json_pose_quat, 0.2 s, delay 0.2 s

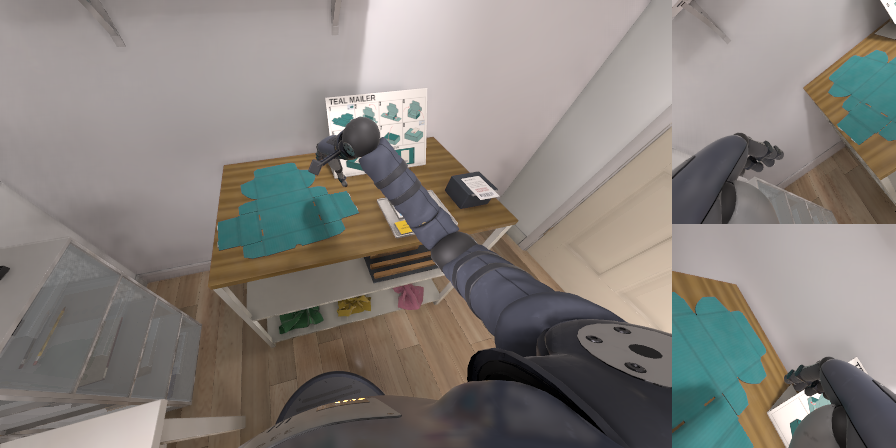R 648 -136 1028, 26 -14 -95, 90 39 19, 96, tips 15 -12 123, 21 106 124, 4 106 125, -13 107 122, -28 104 102. L 384 376 1229, 0 0 -100, -100 0 0, 96, tips 15 12 123, 21 -106 124, 4 -106 125, -13 -107 122, -28 -104 102. Base. Head -14 50. Camera 125 -18 1423, 62 -16 -77, -24 -97 0
{"right": {"position": [0.648, -0.136, 1.028], "rotation": [0.150, 0.550, 0.821, 0.014], "gripper": 0.096, "thumb": [0.015, -0.012, 0.123], "index": [0.021, 0.106, 0.124], "middle": [0.004, 0.106, 0.125], "ring": [-0.013, 0.107, 0.122], "little": [-0.028, 0.104, 0.102]}, "left": {"position": [0.384, 0.376, 1.229], "rotation": [0.000, -0.707, 0.707, 0.000], "gripper": 0.096, "thumb": [0.015, 0.012, 0.123], "index": [0.021, -0.106, 0.124], "middle": [0.004, -0.106, 0.125], "ring": [-0.013, -0.107, 0.122], "little": [-0.028, -0.104, 0.102]}, "base": [0.000, 0.000, 0.000], "head": [-0.244, 0.872]}

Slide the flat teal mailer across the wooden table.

{"right": {"position": [0.619, -0.178, 0.994], "rotation": [0.005, 0.593, 0.804, -0.045]}, "left": {"position": [0.384, 0.376, 1.230]}}
